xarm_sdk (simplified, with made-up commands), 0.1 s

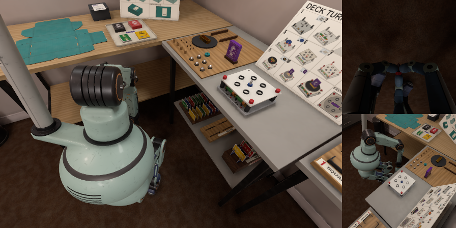R 250 99 151, -10 -4 -99, 6 -100 3, 10, tips 0 -11 133, 9 4 133, -16 9 132. Base. Camera -350 -283 1278, 63 13 -77, 22 -98 2
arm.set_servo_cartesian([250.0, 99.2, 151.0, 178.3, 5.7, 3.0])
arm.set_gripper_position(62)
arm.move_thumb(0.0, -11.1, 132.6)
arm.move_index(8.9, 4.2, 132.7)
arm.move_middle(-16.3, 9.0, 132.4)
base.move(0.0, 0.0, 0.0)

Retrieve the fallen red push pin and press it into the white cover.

arm.set_servo_cartesian([262.0, 88.2, 161.1, 178.6, 3.7, 5.8])
arm.set_gripper_position(0)
arm.move_thumb(0.0, -9.1, 131.3)
arm.move_index(5.8, 3.4, 130.6)
arm.move_middle(-12.3, 7.0, 130.4)
base.move(-0.2, 0.0, 0.0)
